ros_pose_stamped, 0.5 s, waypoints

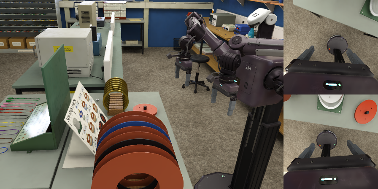R 416 -139 1178, 0 0 -100, 0 -100 0, 110. L 393 194 1182, 0 0 -100, 0 -100 0, 110. Base. Camera 1032 953 1680, -30 -85 -44, -95 32 2
right_pose: {position: {x: 0.4155, y: -0.1387, z: 1.1784}, orientation: {x: -1.000, y: 0.000, z: -0.002, w: 0.001}}
right_gripper: {position: 0.1100}
left_pose: {position: {x: 0.3928, y: 0.1945, z: 1.1821}, orientation: {x: -1.000, y: 0.000, z: -0.002, w: 0.001}}
left_gripper: {position: 0.1100}
base: {forward: 0.0000, left: 0.0000, turn_left: 0.000}

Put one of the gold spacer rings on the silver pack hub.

right_pose: {position: {x: 0.4242, y: -0.1374, z: 1.1751}, orientation: {x: -1.000, y: 0.000, z: 0.001, w: 0.000}}
left_pose: {position: {x: 0.4016, y: 0.1957, z: 1.1788}, orientation: {x: -1.000, y: 0.000, z: 0.000, w: 0.000}}
base: {forward: -0.0046, left: 0.0016, turn_left: -0.016}
